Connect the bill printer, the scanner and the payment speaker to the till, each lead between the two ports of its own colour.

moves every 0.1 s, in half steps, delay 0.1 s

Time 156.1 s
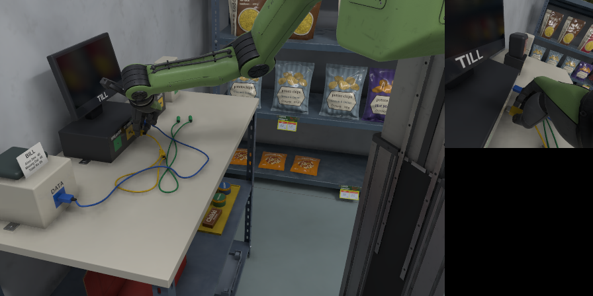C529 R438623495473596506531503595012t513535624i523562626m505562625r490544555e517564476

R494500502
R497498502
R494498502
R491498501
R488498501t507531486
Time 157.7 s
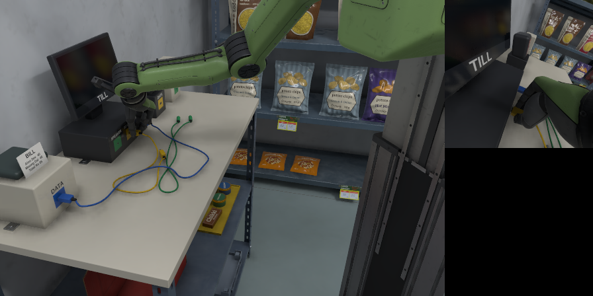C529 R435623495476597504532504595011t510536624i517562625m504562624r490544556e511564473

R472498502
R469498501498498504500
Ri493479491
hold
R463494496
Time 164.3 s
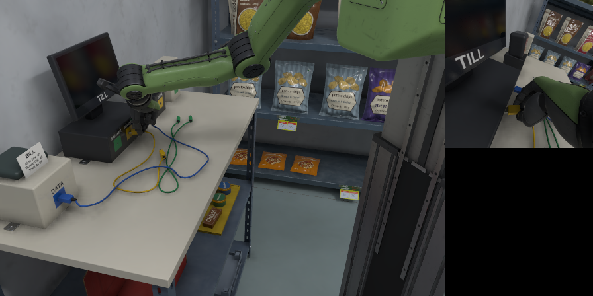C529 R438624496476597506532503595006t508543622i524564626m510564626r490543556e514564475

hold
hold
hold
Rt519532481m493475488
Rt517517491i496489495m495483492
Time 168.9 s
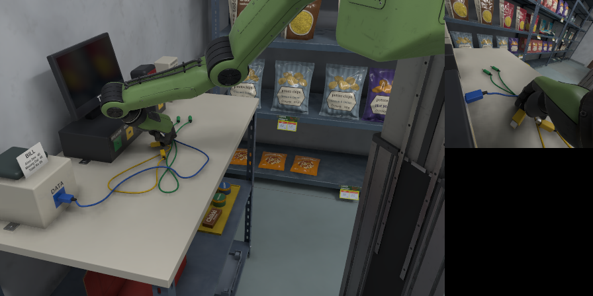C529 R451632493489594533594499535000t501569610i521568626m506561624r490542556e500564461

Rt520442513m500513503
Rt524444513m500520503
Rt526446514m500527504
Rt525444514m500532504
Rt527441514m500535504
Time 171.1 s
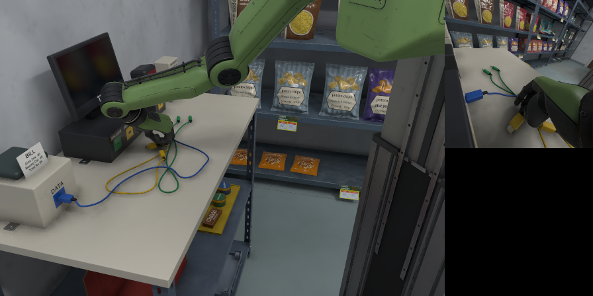C529 R451632493489594533594499535000t501559610i523569626m506553622r490540566e500564461

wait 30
R501500502
R502498503
R503496505
R503494508502500499500
R503492508
R502488506502498499500
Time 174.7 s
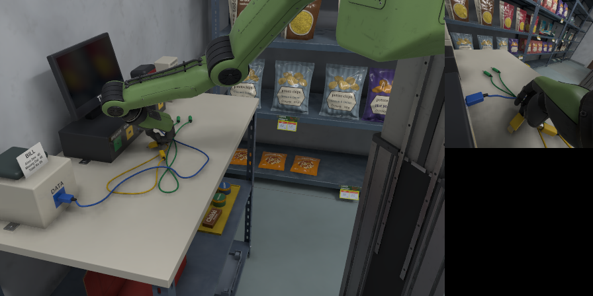C529 R452631494489594533594498535000t501560610i523569626m506553622r490540566e501564462

R501484504
R501480502502500499500
R500482500503500501500
R500490500
hold
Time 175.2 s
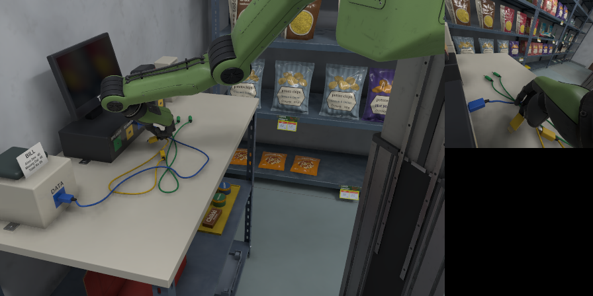C529 R452627495489593535593497536000t501560610i523569626m506553622r490540566e502564464

hold
hold
hold
hold
hold
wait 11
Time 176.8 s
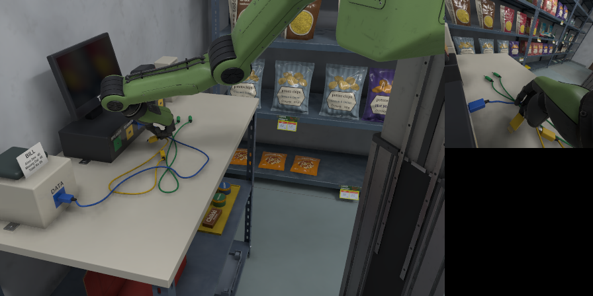C529 R452627495489593535593497536000t501560610i523569626m506553622r490540566e502564464

hold
hold
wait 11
Rm500536501
hold
hold
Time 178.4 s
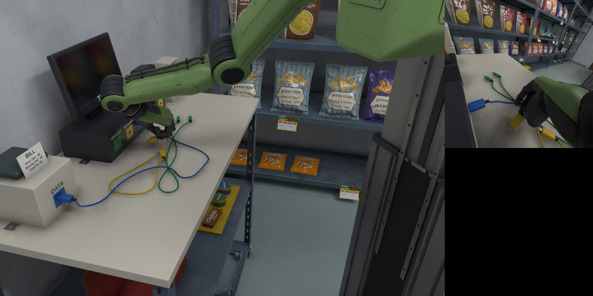C529 R452627495489593535593497536000t501560610i523569626m506553622r490540566e502564464

Rm499536501
hold
hold
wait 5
Rm498536502
hold
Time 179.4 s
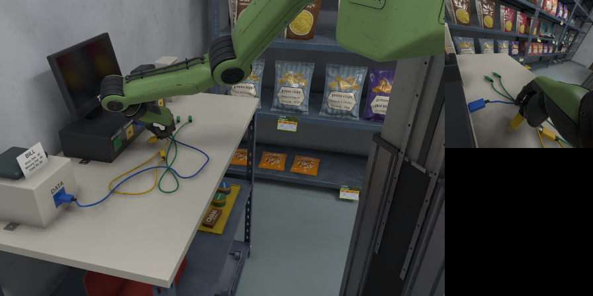C529 R452627495489593535593497536000t501560610i523569626m506554622r490540566e502564464

hold
hold
Rt528429512
hold
hold
hold
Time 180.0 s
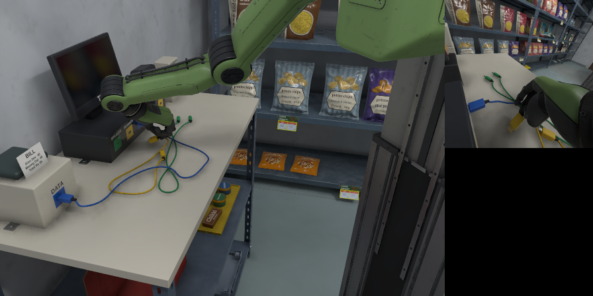C529 R452627495489593535593497536000t501560610i523569626m505554622r490540566e502564464

Rm499537502
hold
hold
hold
hold
Rm500537502
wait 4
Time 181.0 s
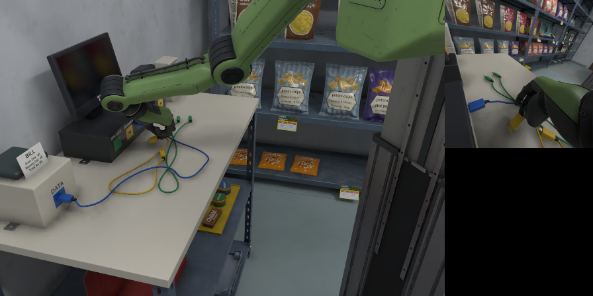C529 R452627495489593535593497536000t501560610i523569626m506554622r490540566e502564464

hold
hold
Rm499537502
hold
hold
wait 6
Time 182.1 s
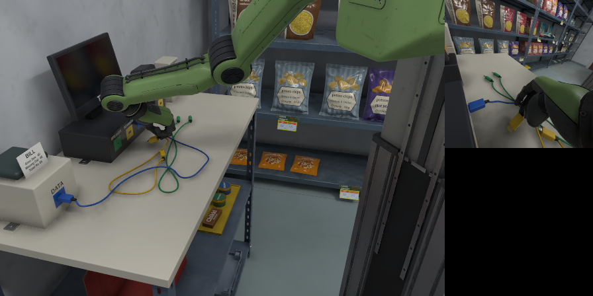C529 R452627495489593535593497536000t501560610i523569626m506554622r490540566e502564464

hold
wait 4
R500508500
R500516500498500501500
R500518500
R500514500498500501500
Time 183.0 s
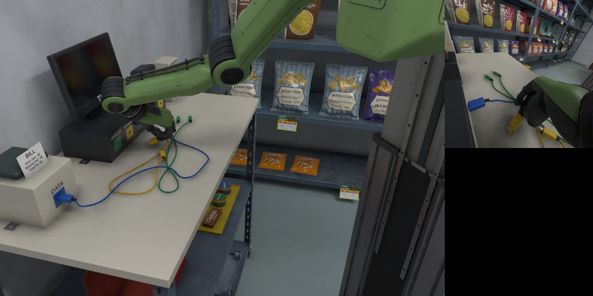C529 R452629495489593535593497536000t501560610i523569626m506554622r490540566e502564463

hold
hold
hold
Rt531444515
Rt529499502
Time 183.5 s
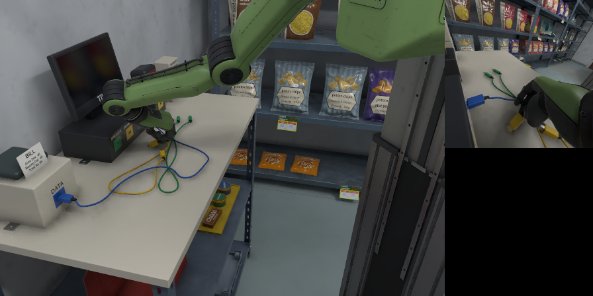C529 R452631495489593534593498536000t501560610i523569626m506554622r490540566e501564463

Rt528516485
R500500500t528516485
Rt511516484
Rt503513489
hold
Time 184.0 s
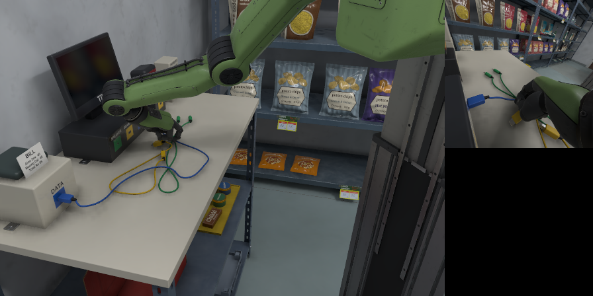C529 R452631495489593534593498536000t528572602i524574626m505590624r490540566e501564463

Rt501510492
Rt501509491
hold
Rt502508490
hold
Rm499492501
hold
Rm499492501
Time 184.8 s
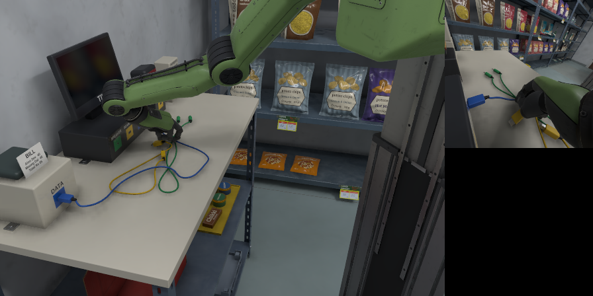C529 R452631495489593534593498536000t528575601i524578626m504586625r490540566e501564463

Rm500491500
Rm500491500
Rm500493500
Rm500496500
hold
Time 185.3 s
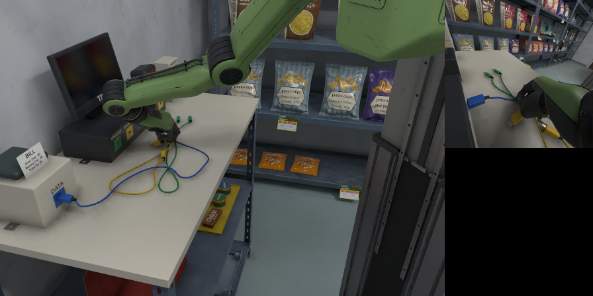C529 R452631495489593534593498536000t528575601i524578626m504574625r490540566e501564463

Rt501508491
Rt501507492
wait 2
R500492500t494471518i499495499m502501500
R500484500502500499500t488447523i499497499m502502500
R501472502501496497500t488451519
R502466503501488497500t492469507i500501500m501501500
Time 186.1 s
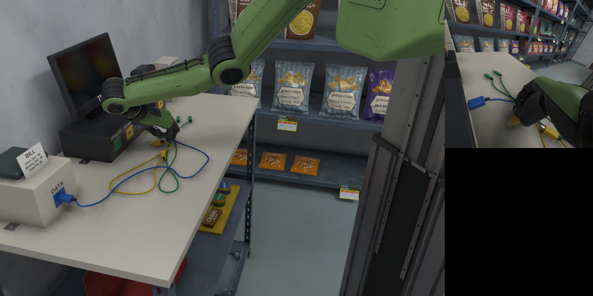C529 R452628495489593534593497536020t520539621i523574625m506574625r490540566e502564463

R503476508497474495500
R506492513493460493500i500499500
R506498513493454493500t500498500
R507498510493454493500
R506496506493454490500
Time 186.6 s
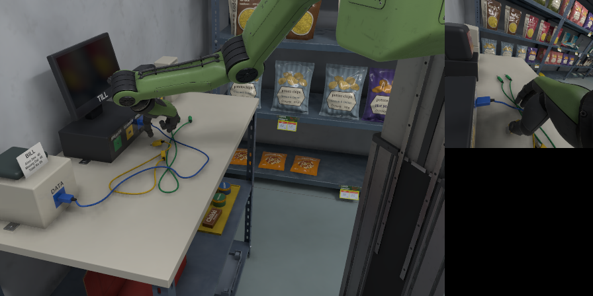C529 R452624497485595526577495563040t515519624i523574625m506574625r490540566e510565470

R508494502495454489500
R511494498495452489500
R511494495497454488500
R512492492497458488500
R509494489497460488500
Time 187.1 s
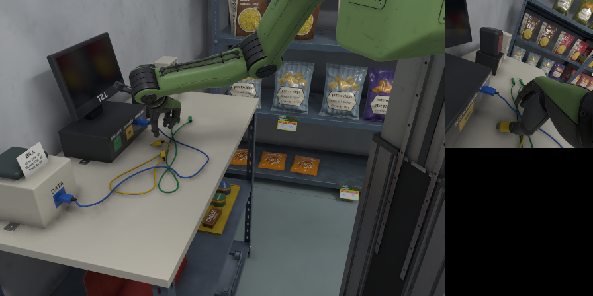C529 R455623497486598516543491590040t515519624i523574625m506574625r490540566e521565478

R509496489498468489500
R507496493500478493500
R504496495499488496500
hold
hold
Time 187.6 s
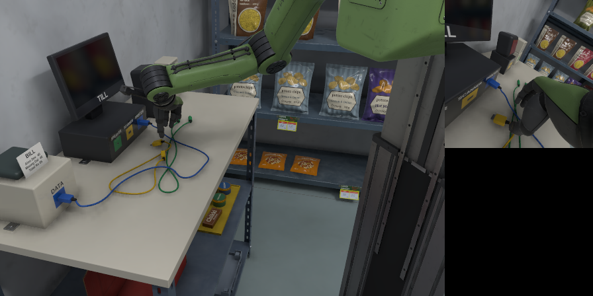C529 R457622495491599512522490597040t515519624i523574625m506574625r490540566e527564482

hold
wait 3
R490506507498502487500t500505500i500496500m500495500
R481512511494504473500
R476512507492504467500t500501500i501500500m500499500
R478510500488504467500t501509498i500496499m500497499r500501499
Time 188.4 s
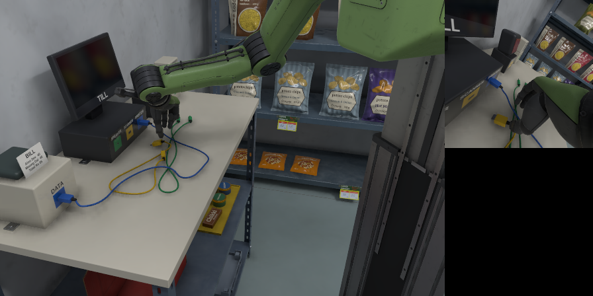C529 R455623496500599511522490597033t515523624i523571625m506571625r490540566e521565479

R484506494486502468500t500501500i500498500m500499500r500501500
R488504489486500471500t501509498i499495499m500495498r500500499
R490512492489502483500t499497501i500500501m500500501r500500501
R492524498492502496500m500501501
R496526501
